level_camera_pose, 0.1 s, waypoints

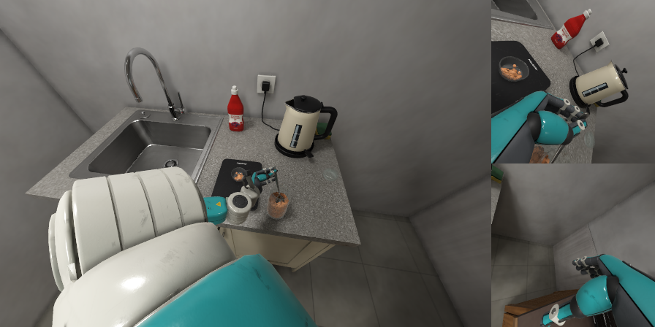R 398 125 -47, 0 100 1, 84 0 54, 63, tips 10 -8 81, 14 69 82, 3 70 83, -8 70 80, -19 69 68. L 83 385 300, 90 -13 41, 29 -52 -80, 0, tips 11 -26 81, 14 -34 82, 3 -33 83, -7 -32 79, -18 -30 72. Head 54 49. Camera 542, 0 76 65, 100 0 0
R600531238500600501584500554063t500500500i500500500m500500500r500500500l500500500 L521596325590487541529448420000t500500500i500500500m500500500r500500500l500500500 E500500

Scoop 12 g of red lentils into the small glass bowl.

R599531238500600501584500554063 L520596327590489542527438426000t501489496i499506497m500504498r500502499 E495500
